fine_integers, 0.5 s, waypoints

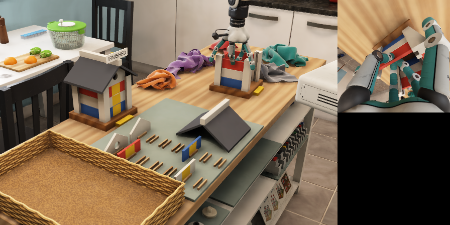R 645 -122 141, 1 -2 -100, 31 -95 2, 4, tips 0 -11 145, 89 -28 145, 6 7 147, -6 7 146, -90 -29 145. Base. Camera -343 1144 696, 66 -60 -45, -67 -74 1
64469,-12180,14080,30859,4962,41,375,0,-1090,14548,8923,-2850,14481,575,732,14678,-582,741,14629,-8959,-2893,14511,0,0,0

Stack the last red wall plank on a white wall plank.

64456,-12128,14053,30857,4965,48,1629,0,-1910,14565,9723,-3150,14081,1099,1394,14701,-1006,1403,14652,-9759,-3193,14111,-1,8,-1
